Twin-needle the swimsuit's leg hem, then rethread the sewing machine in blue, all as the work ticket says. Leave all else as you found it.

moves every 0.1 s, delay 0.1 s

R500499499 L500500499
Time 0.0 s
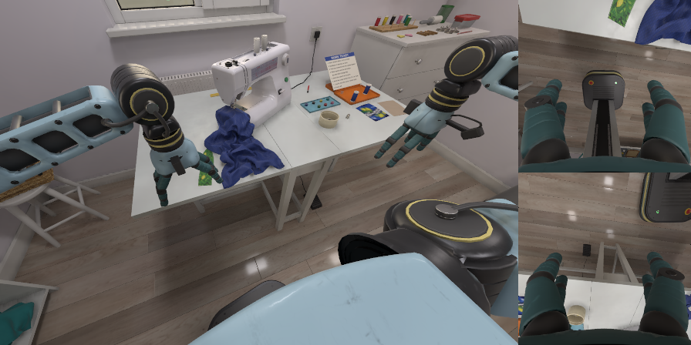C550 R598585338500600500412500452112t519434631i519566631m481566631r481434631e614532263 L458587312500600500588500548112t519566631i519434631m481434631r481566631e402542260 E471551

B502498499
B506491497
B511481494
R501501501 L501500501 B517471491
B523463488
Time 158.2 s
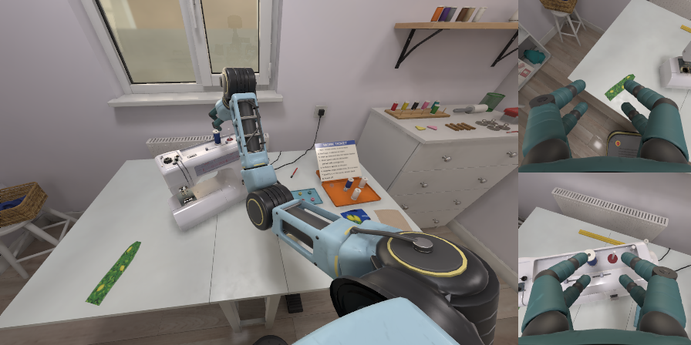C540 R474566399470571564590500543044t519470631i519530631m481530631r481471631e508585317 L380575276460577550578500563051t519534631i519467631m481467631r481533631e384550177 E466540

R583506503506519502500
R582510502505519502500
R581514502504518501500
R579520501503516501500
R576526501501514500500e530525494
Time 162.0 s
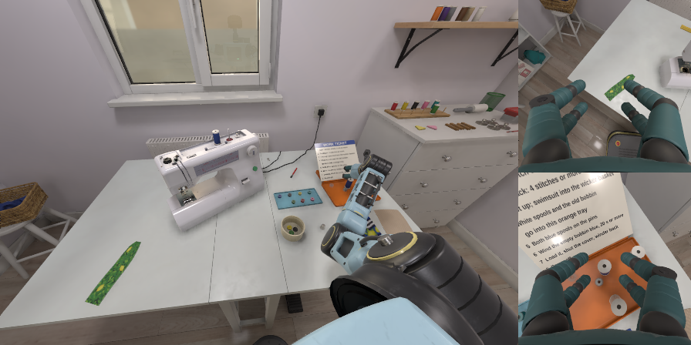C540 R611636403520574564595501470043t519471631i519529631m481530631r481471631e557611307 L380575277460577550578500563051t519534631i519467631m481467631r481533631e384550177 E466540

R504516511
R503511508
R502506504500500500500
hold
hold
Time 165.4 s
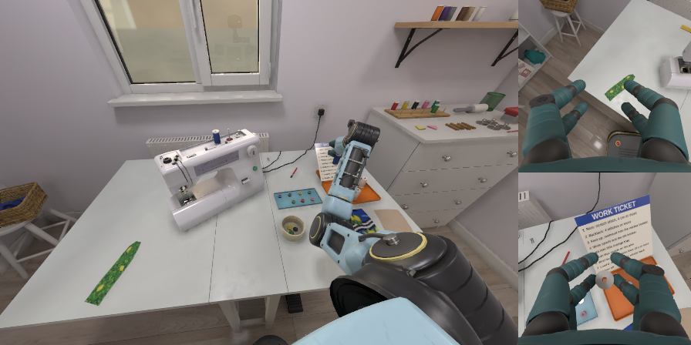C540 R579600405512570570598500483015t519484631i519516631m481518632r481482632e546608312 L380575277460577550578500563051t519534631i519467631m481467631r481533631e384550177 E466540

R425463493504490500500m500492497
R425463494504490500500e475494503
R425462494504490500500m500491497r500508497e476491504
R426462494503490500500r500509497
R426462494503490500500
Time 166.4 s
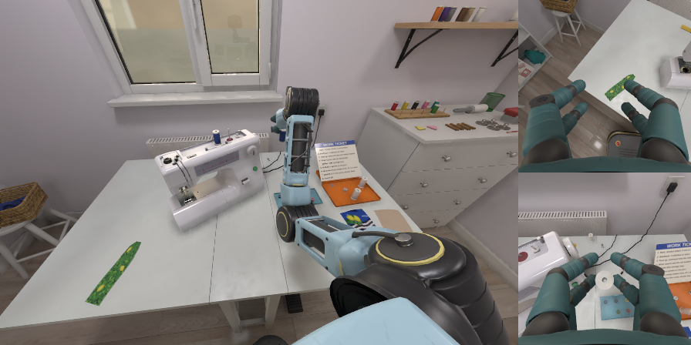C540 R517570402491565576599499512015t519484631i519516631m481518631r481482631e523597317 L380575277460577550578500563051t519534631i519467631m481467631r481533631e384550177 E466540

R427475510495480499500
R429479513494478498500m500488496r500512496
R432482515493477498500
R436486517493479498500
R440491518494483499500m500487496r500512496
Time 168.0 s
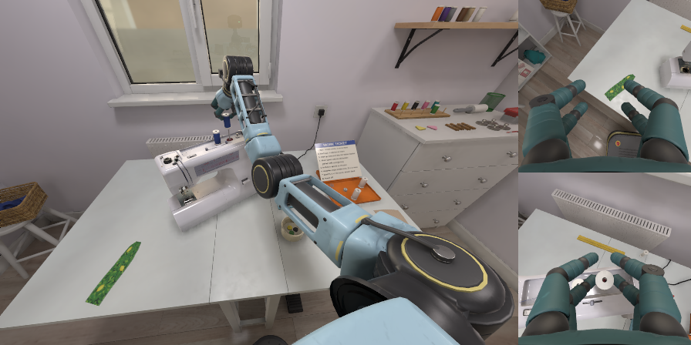C540 R468565416467574558587500550015t519484631i519516631m481517631r481483631e511566324 L380575276460577550578500563051t519534631i519467631m481467631r481533631e384550176 E466540

Rm500484494
R502499499
R503499499
Rr500517494
Rm500483494
Rm500483493r500517493
hold
hold
Rm500482493r500518493
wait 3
Rr500519492
R501501499m500481492
R502503499
R502505499
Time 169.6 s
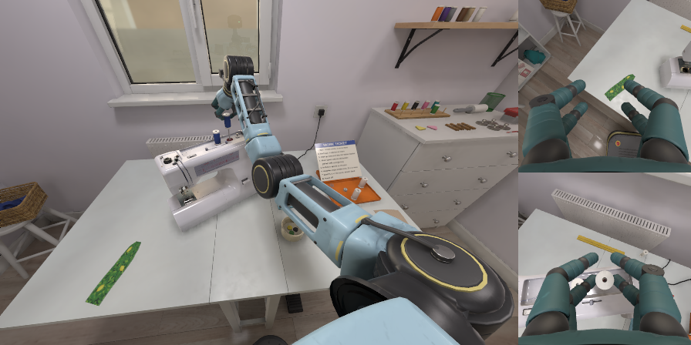C540 R468565416467574558587500550015t519484631i519516631m481517631r481483631e511567324 L380575276460577550578500563051t519534631i519467631m481467631r481533631e384550176 E466540

R502508499
R502512499m500480492r500520492
R502517499
R502521500
R501525500r500520491
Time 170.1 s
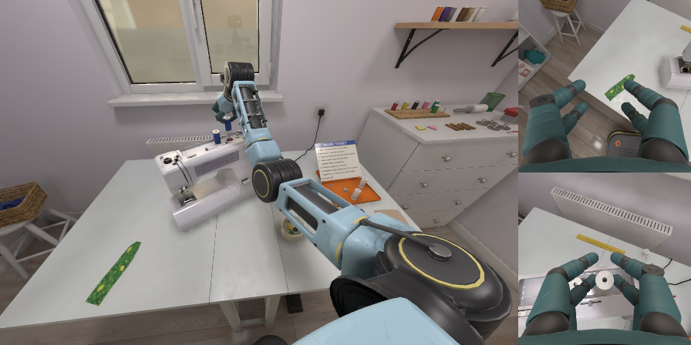C540 R469570416467574558587500550015t519484631i519516631m481517631r481483631e511571324 L380575276460577550578500563051t519534631i519467631m481467631r481533631e384550176 E466540

R501524499m500479491
R501519499r500521491
R502512499
hold
Rr500521491
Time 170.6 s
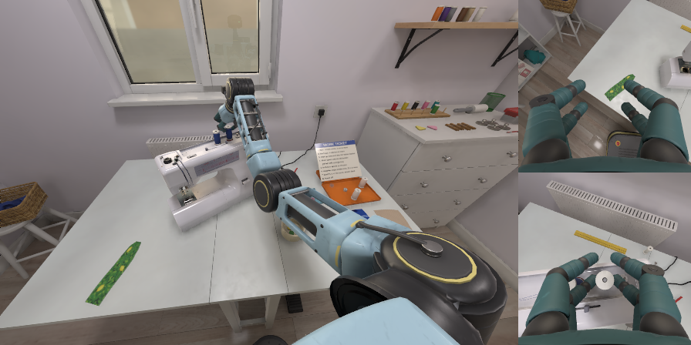C540 R468578416467574558587500550015t519484631i519516631m481517631r481483631e511576322 L380575276460577550578500563051t519534631i519467631m481467631r481533631e384550176 E466540

R501500499m500478491
hold
Rm500478490r500522491
hold
Rt500495500i500505500m500482491r500517492
Rt500493500i500507500m500485492r500514492
Rm500486493r500513493
Ri500504500m500488493r500512493
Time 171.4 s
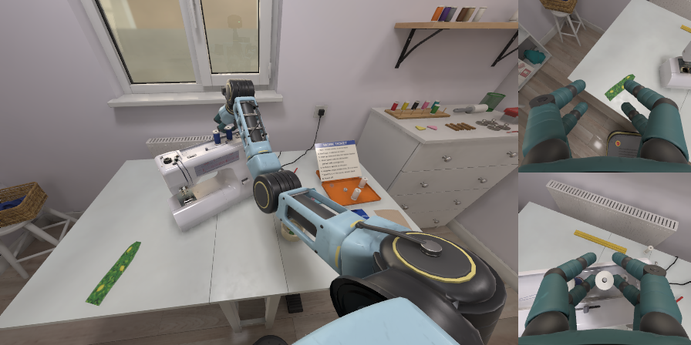C540 R468578416467574558587500550023t519480631i519519631m481517631r481482631e511577322 L380575276460577550578500563051t519534631i519467631m481467631r481533631e384550176 E466540

Rm500488494r500512494
Rm500489495r500511495
R502498498m500490496r500510496
R504495495m500491497r500509497
R507491490m500492497r500508497
R514480482m500493498r500507498
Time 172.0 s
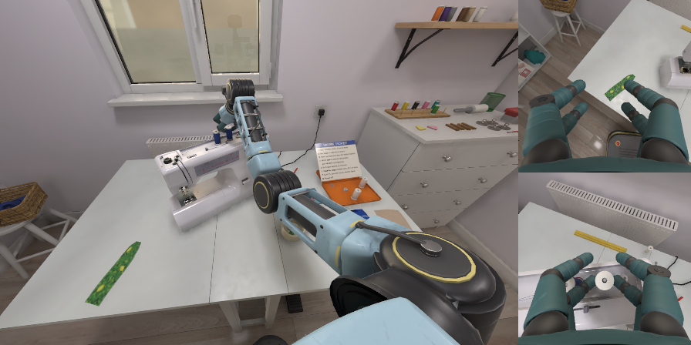C540 R469578415467574558587500550030t519477631i519523631m481518629r481482629e511577322 L381575276460577550578500563051t519534631i519467631m481467631r481533631e384550176 E466540

R522470474m500494498r500506498
R538467472501504500500m500498499r500503500e507513499
R553473474503509501500m500507503r500493503
R567486480506514502500m500510503r500491503
R576496484508518503500r500492502
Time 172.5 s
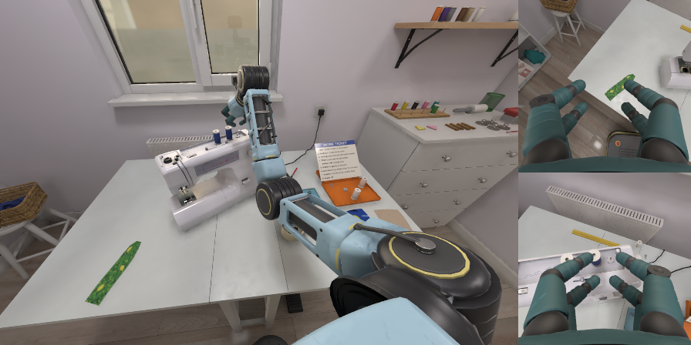C540 R485566405471571564590499543030t519477631i519523631m481518630r481482630e514584321 L380575277460577550578500563051t519534631i519467631m481467631r481533631e384550177 E466540

R580507487508519503500m500505501r500495501
R582514489507518503500
R579523492505515502500
R577530494504511501500
R572537497502508500500
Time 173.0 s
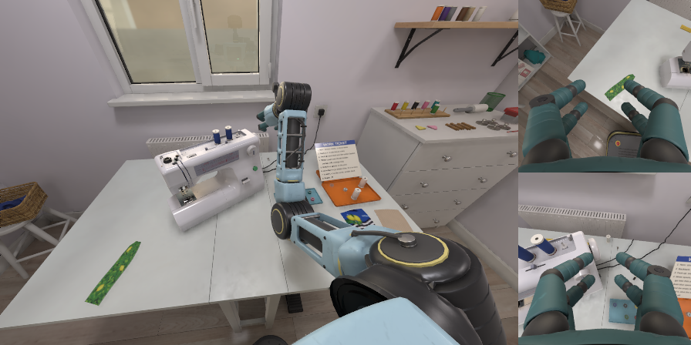C540 R514571402482564575597500522030t519477631i519523631m481523631r481478631e522597317 L380575277460577550578500563051t519534631i519467631m481467631r481533631e384550177 E466540

R569542498
R566546499
R564548499e530524480
R563549499
R563549500499501499500
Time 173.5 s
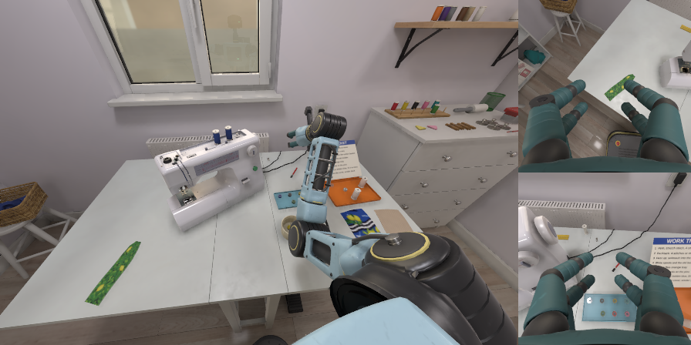C540 R544591401486563577598500518030t519477631i519523631m481523631r481477631e536611307 L380575277460577550578500563051t519534631i519467631m481467631r481533631e384550177 E466540

R562549500
R562548500
R562548499
R562548499499501500500
R561549499
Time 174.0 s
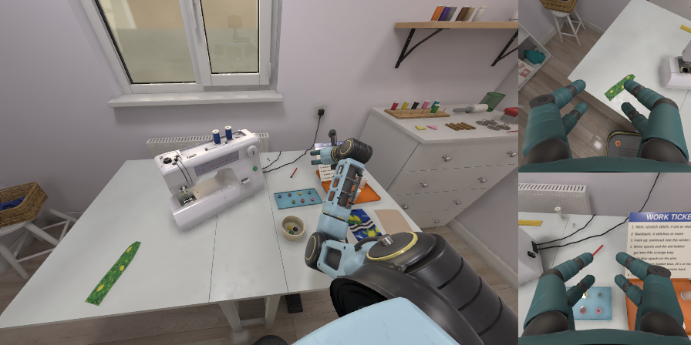C540 R567610401486563576598500518030t519477631i519523631m481523631r481477631e544616302 L380575277460577550578500563051t519534631i519467631m481467631r481533631e384550177 E466540

R561549500
R556549501499501499500
R550548502
R534542504
R518535505
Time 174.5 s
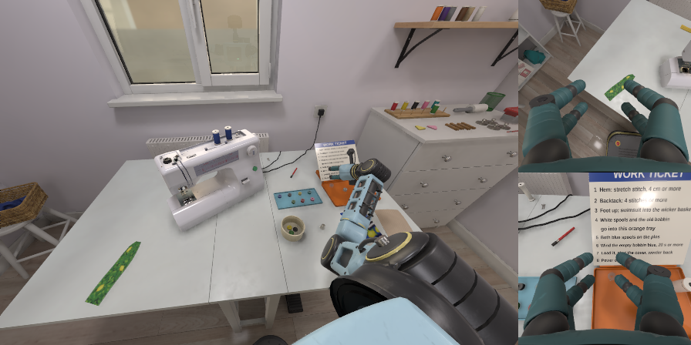C540 R590631402487564575599500517030t519477631i519523631m481523631r481477631e555616300 L380575277460577550578500563051t519534631i519467631m481467631r481533631e383550177 E466540

R505522504
hold
hold
hold
hold
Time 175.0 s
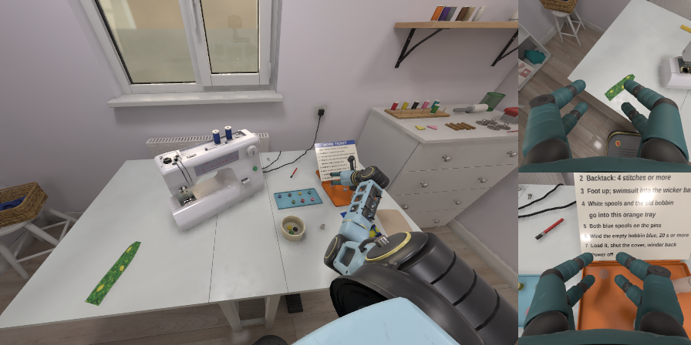C540 R593638403488565575599500517030t519477631i519523631m481523631r481477631e557616300 L380575277460577550578500563051t519534631i519467631m481467631r481533631e383550177 E466540

hold
hold
R499499499
R498499499
hold
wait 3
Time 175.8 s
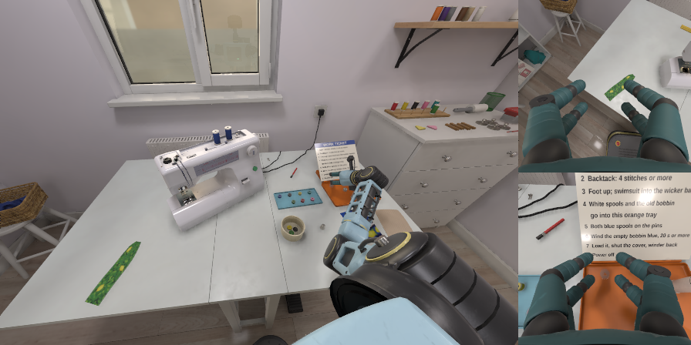C540 R593638403488565575599500517030t519477631i519523631m481523631r481477631e557616300 L380575277460577550578500563051t519534631i519467631m481467631r481533631e383550177 E466540

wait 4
R500509504t500502500i500498500m500498500r500502500
R499519509t500503499i500494498m500495499r500505499
R498525512t500501500i500499500m500500501r500501500
R498524511i500499500m500500501
R499519508i500501500m500501500
R499515505i500501500
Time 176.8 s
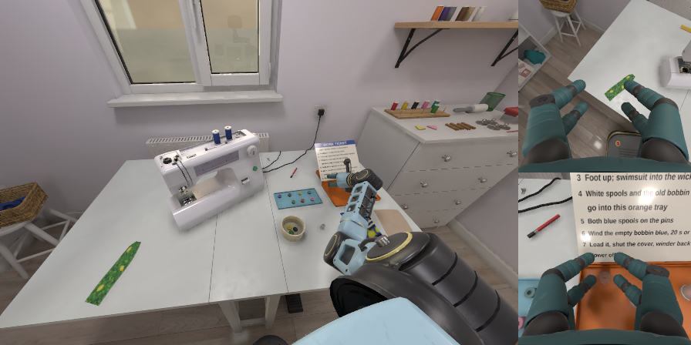C540 R592646407487565575599500517026t519479631i519521631m481521631r481479631e557615302 L380575277460577550578500563051t519534631i519467631m481467631r481533631e384550177 E466540

R500509502
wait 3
Rm500498501r500502501
hold
Rr500503500
Rm500497500r500504500
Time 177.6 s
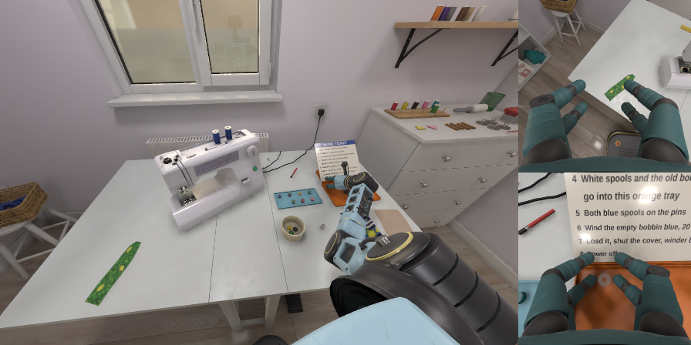C540 R592649408488565575599500517027t519479631i519521631m481519632r481481632e557614302 L380575277460577550578500563051t519534631i519467631m481467631r481533631e384550177 E466540

Rm500496499
Rr500504499
Rm500496499r500504499
Rm500497500r500504499
Rr500504499
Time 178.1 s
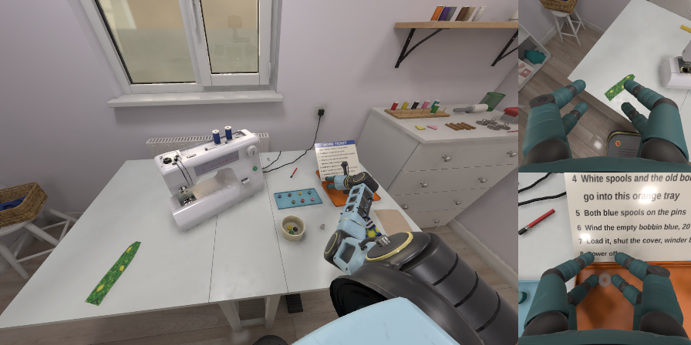C540 R592649408488565575599500517027t519479631i519521631m481517631r481484631e557614302 L380575277460577550578500563051t519534631i519467631m481467631r481533631e384550177 E466540

hold
hold
R500492500
R500483500
R500465500
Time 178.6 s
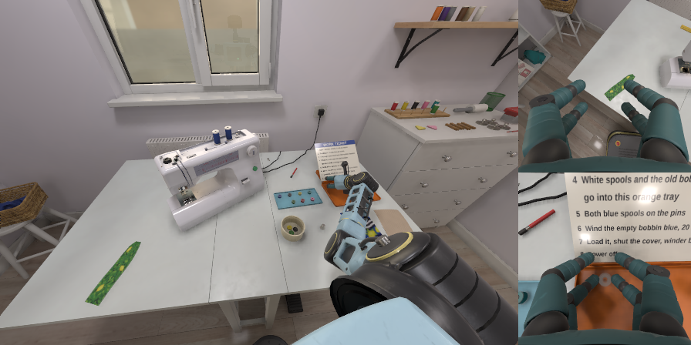C540 R592648408488565575599500517027t519479631i519521631m481517632r481484631e557614302 L380575277460577550578500563051t519534631i519467631m481467631r481533631e383550177 E466540

R499450499
R497438499
R491434498500499500500
R478438498500498500500
R465444498500496501500
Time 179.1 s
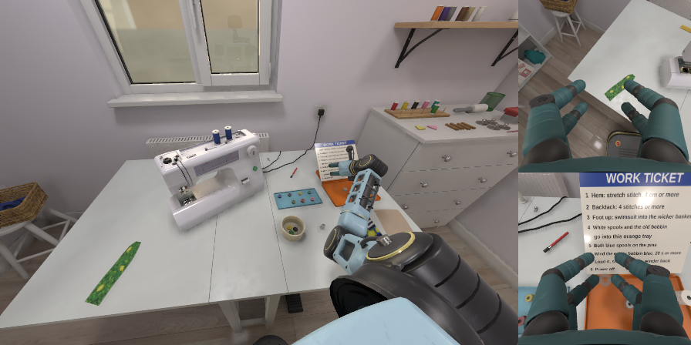C540 R590627408488565575599499517027t519479631i519521631m481517632r481484631e557613305 L380575277460577550578500563051t519534631i519467631m481467631r481533631e383550177 E466540

R452452497501495501500
R445456497501494501500
R442460497501494501500
R441461497500494501500
R441461497500494501500
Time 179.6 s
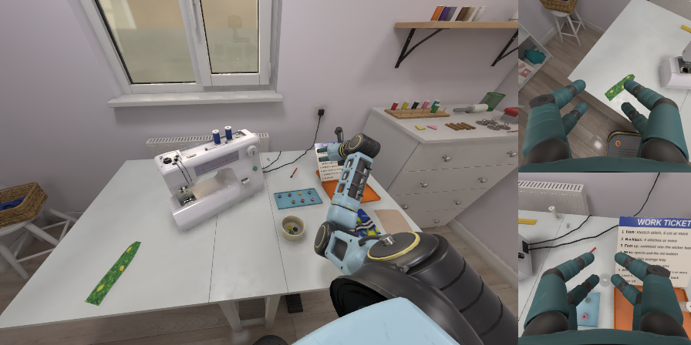C540 R570607407483564575597500523027t519479631i519521631m481517632r481484631e551612308 L380575277460577550578500563051t519534631i519467631m481467631r481533631e384550177 E466540

R441461497501494500500
R440461497501494501500
R441461497501494501500
R441461497500494501500
R442461497501494500500
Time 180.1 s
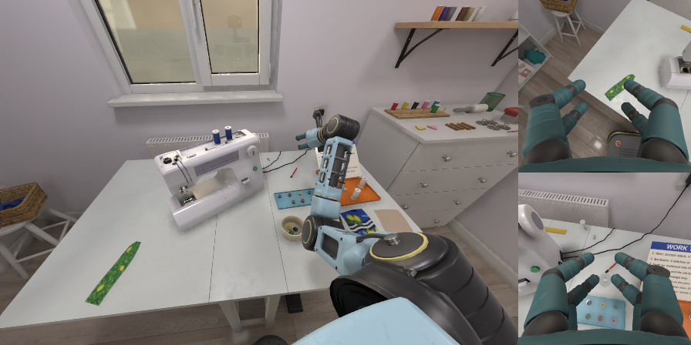C540 R543590407476564573595500531027t519479631i519521631m481517632r481484631e541607313 L380575277460577550578500563051t519534631i519467631m481467631r481533631e384550177 E466540

R441463498501493500500
R440465499501490501500
R438470501500486501500
R439475504500482501500
R442483506500479500500
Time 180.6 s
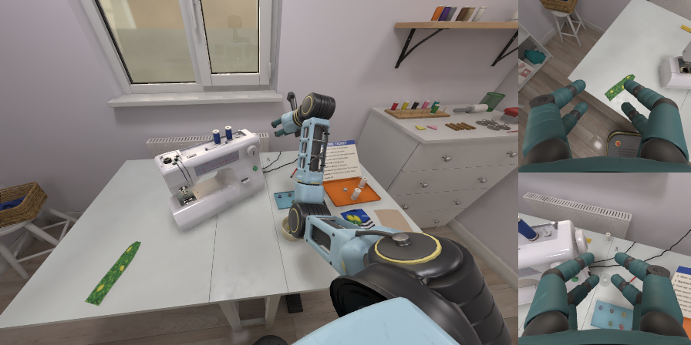C540 R520577407467563570590500543027t519479631i519521631m481517632r481484631e534601318 L380575277460577550578500563051t519534631i519467631m481467631r481533631e384550177 E466540

R447489508500476500500
R453495509500475500500
R457499510500475501500
R460502511500475501500
R461503512500476501500
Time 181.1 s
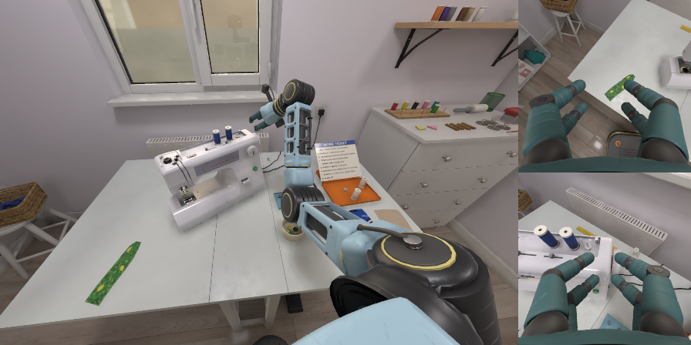C540 R496574411445564553569500572027t519479631i519521631m481517632r481484631e528589325 L380575277460577550578500563051t519534631i519467631m481467631r481533631e384550177 E466540

R462506513500479500500
R464508513500484500500
R470510512500490501500
R479509510
R488506506
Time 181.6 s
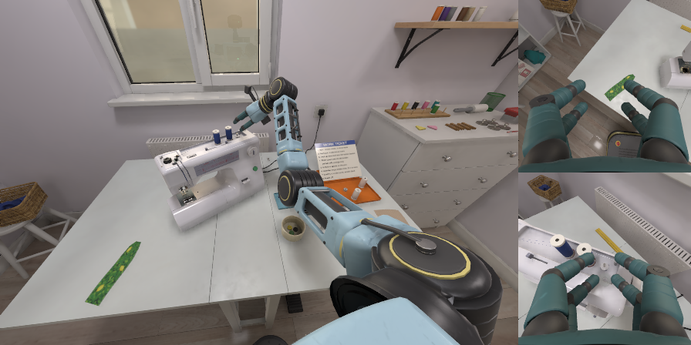C540 R483576416435565539552500585027t519479631i519521631m481517632r481484631e526580328 L380575276460577550578500563051t519534631i519467631m481467631r481533631e384550176 E466540

R496503503
hold
hold
R501500499
hold
Rt500481500i500517500m500483494r500517493
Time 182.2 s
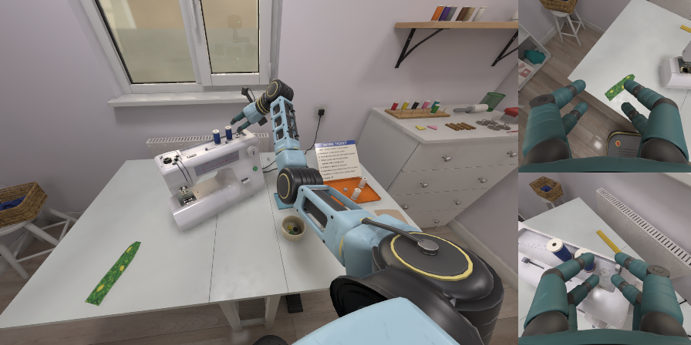C540 R480578417434564539552500586027t519479631i519521631m481517632r481484631e526578328 L380575276460577550578500563051t519534631i519467631m481467631r481533631e384550176 E466540

Rt500465500i500524501m500481492r500519491
Rt500466500i500525501r500518492
Rt500469496i500525498
Rt500469489i500525495
Rt500472487i500524494
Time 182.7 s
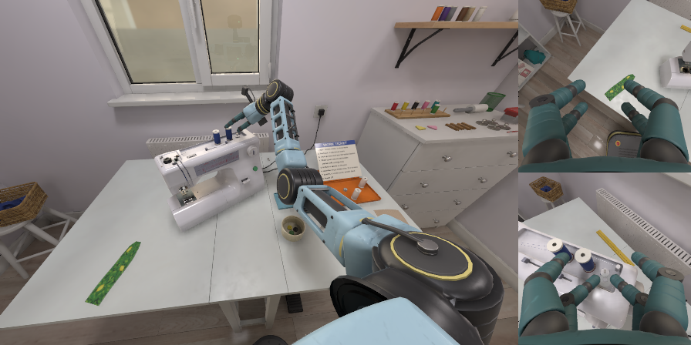C540 R480578417434564539552501586100t519435630i519551631m481516631r481486631e526578328 L380575276460577550578500563051t519534631i519467631m481467631r481533631e384550176 E466540

Rt500478487i500518494
Ri500514495
Ri500511496
Ri500509497
Ri500508497
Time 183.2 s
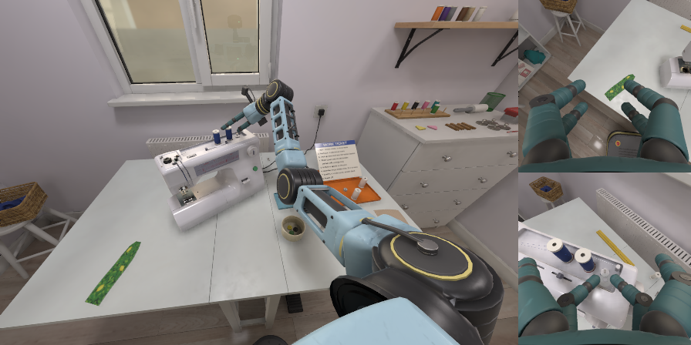C540 R480578417434564539552501586112t519408615i519575624m481516631r481486631e526578328 L380575276460577550578500563051t519534631i519467631m481467631r481533631e384550176 E466540

hold
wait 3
R502500499
hold
hold
R497500501
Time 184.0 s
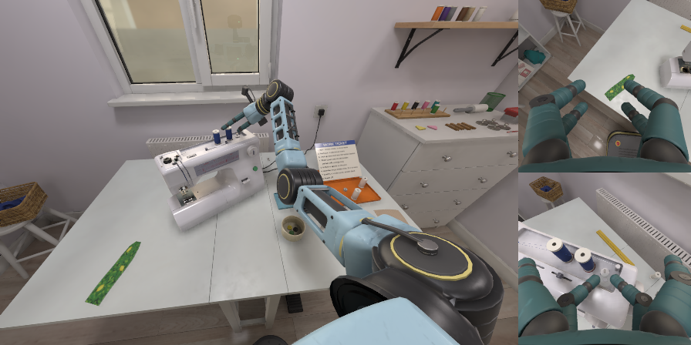C540 R481578417434564539552501586112t519408615i519583621m481516631r481486631e526579328 L380575276460577550578500563051t519534631i519467631m481467631r481533631e384550176 E466540

R492502504
R488503506
R488504506
R491505504
R495507502
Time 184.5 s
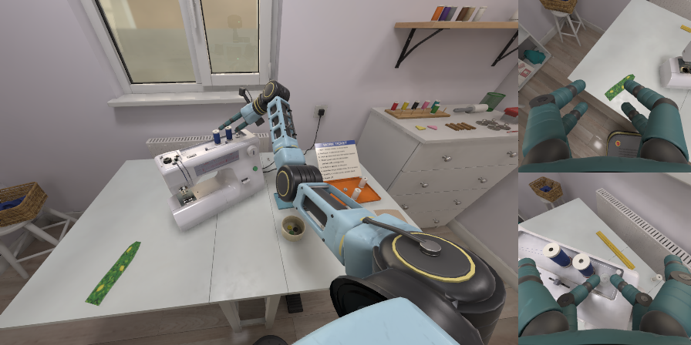C540 R477579419434564539551501586112t519408615i519583621m481516631r481486631e525576329 L380575276460577550578500563051t519534631i519467631m481467631r481533631e384550176 E466540

R499507500
R500506500
R501506499
R500506499
R501508499
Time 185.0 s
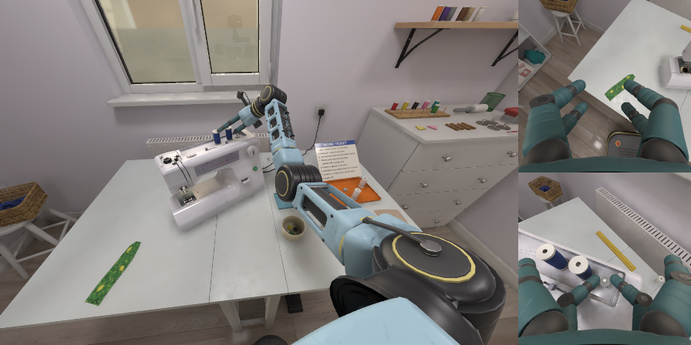C540 R476582420434564539552500586112t519408615i519583621m481515631r481486631e525577329 L380575276460577550578500563051t519534631i519467631m481467631r481533631e384550177 E466540

R500509500
R501509500
R501508500
R501506499
hold
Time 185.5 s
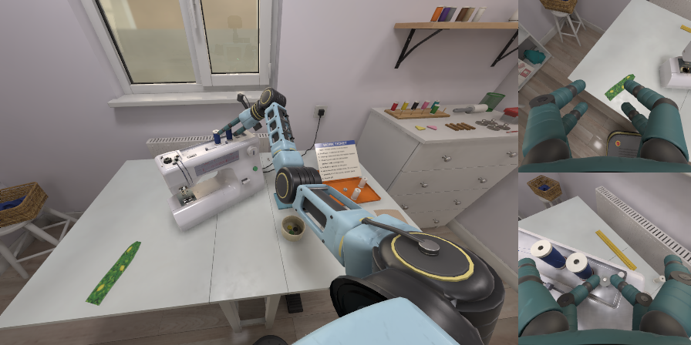C540 R476584420434564540552500586112t519408615i519583621m481515631r481486631e525578329 L380575277460577550578500563051t519534631i519467631m481467631r481533631e384550177 E466540

hold
hold
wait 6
R502503499
hold
hold
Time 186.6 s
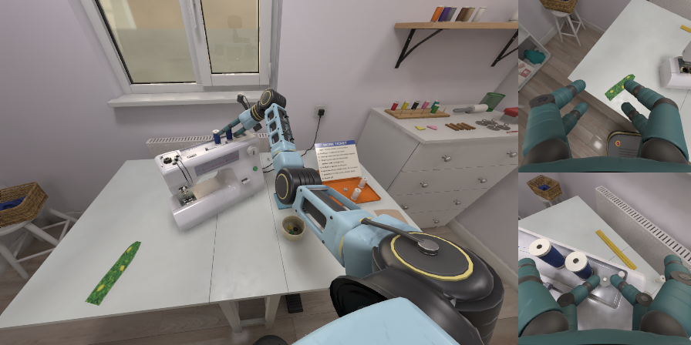C540 R476585420434564540552500586112t519408615i519583621m481515631r481486631e525578328 L380575277460577550578500563051t519534631i519467631m481467631r481533631e384550177 E466540

hold
Ri500508494m500503500r500495500
Rm500504500r500492500
Ri500507495m500505500r500491500
Rm500505501r500496500
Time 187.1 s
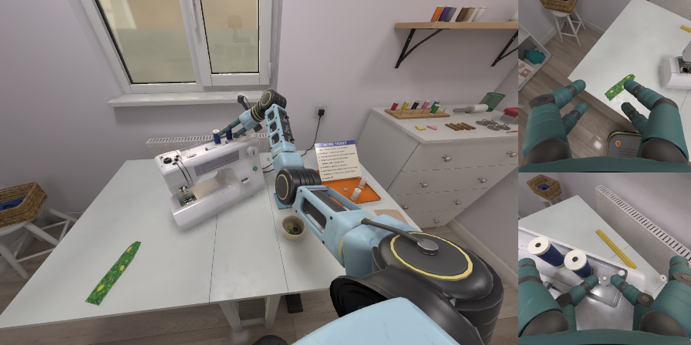C540 R476585420434564539552500586112t519408615i519590616m481517631r481479631e525579328 L380575277460577550578500563051t519534631i519467631m481467631r481533631e384550177 E466540

Rr500502500
Rm500505502r500506500
Rm500505503r500505500
R500500500r500502500
Rm500504503
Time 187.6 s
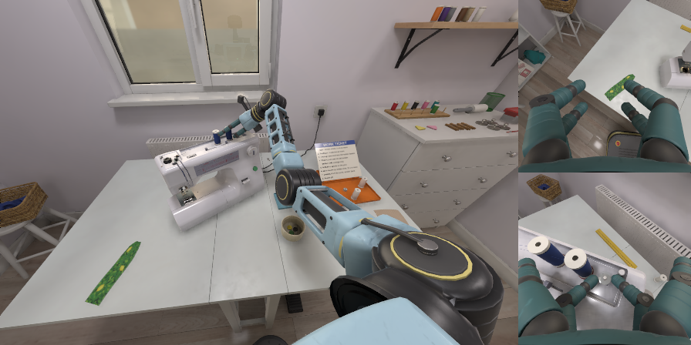C540 R476585420434564539552501586112t519408615i519592615m481517631r481483631e525579328 L380575277460577550578500563051t519534631i519467631m481467631r481533631e384550177 E466540

hold
Rm500503501
hold
Rm500504499
Rm500504498
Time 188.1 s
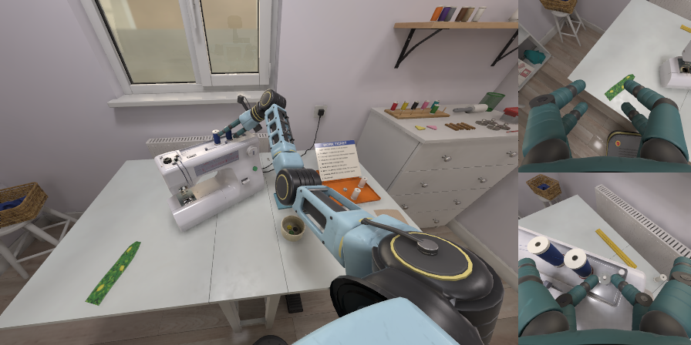C540 R476585420434564539552500586112t519408615i519592615m481516632r481483631e525579328 L380575277460577550578500563051t519534631i519467631m481467631r481533631e384550177 E466540

R500497500
R500491500m500505499
R500486500m500504501
R500482500m500504503
R500485500m500500504
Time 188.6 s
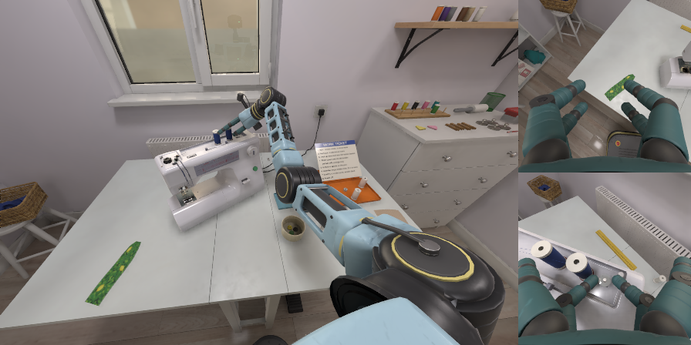C540 R476582420434564539552501586112t519408615i519592615m481520631r481483631e525576329 L380575276460577550578500563051t519534631i519467631m481467631r481533631e384550177 E466540

Rm500499501
Rm500498500
R501498499m500498499r500499500
Rm500499499
hold
Rm500493499r500508500
Rm500490500r500510500
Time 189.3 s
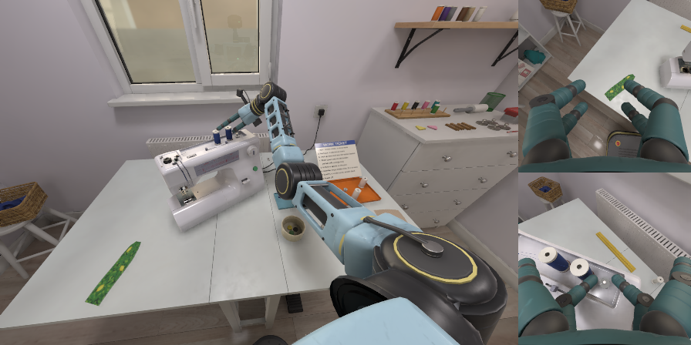C540 R475580420434564539552501586112t519408615i519592615m481518631r481482631e524575329 L380575276460577550578500563051t519534631i519467631m481467631r481533631e384550176 E466540

hold
hold
hold
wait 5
R501502499
R501505499
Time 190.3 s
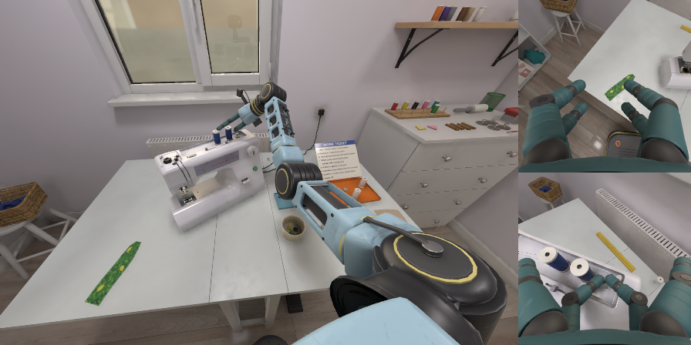C540 R475580420434564539552501586112t519408615i519592615m481508631r481492631e524575329 L380575276460577550578500563051t519534631i519467631m481467631r481533631e384550176 E466540

R501508499
R501508499
R501508499
R501509499
R501510499
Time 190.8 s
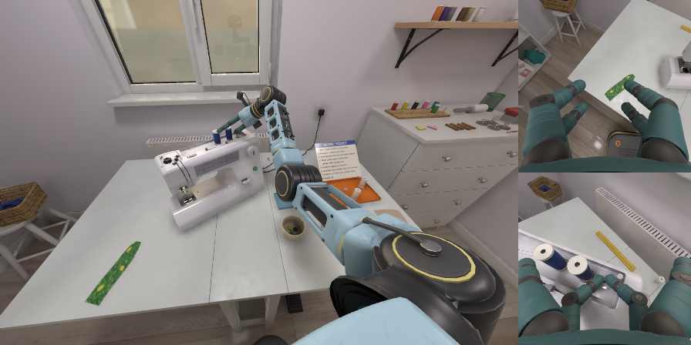C540 R475582420434564540552500586112t519408615i519592615m481508631r481492631e525577329 L380575277460577550578500563051t519534631i519467631m481467631r481533631e384550177 E466540

R501511500m500500499r500500501
R503510502r500499502
R505509504499500499500m500498499r500498503
R507508506m500496499r500496504
R508508506m500495498r500494504
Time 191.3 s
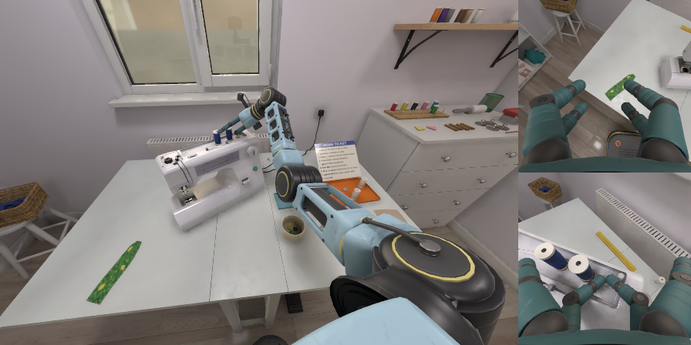C539 R476583421434563540552500586112t519408615i519592615m481510631r481494630e525577330 L380575277460577550578499563051t519534631i519467631m481467631r481533631e384550178 E466540

R506508505
hold
hold
hold
R502504501
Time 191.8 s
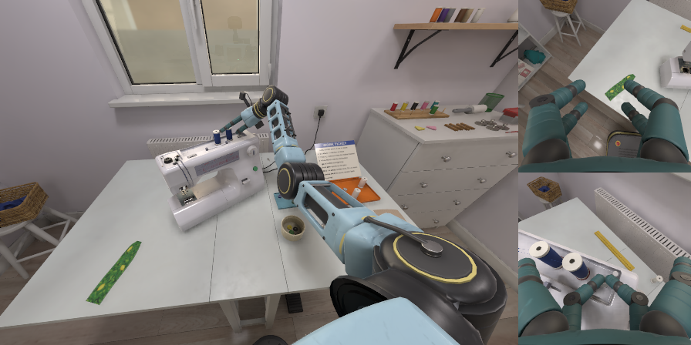C539 R477582422434563540552500586112t519408615i519592615m481508631r481492632e526575331 L380575277460577550578500563051t519534631i519467631m481467631r481533631e384550178 E466540

R504498498
R512489488
R522482475500501499500m500501501r500501498
R534482462502503501500r500502496
R542490453503505503500r500503497
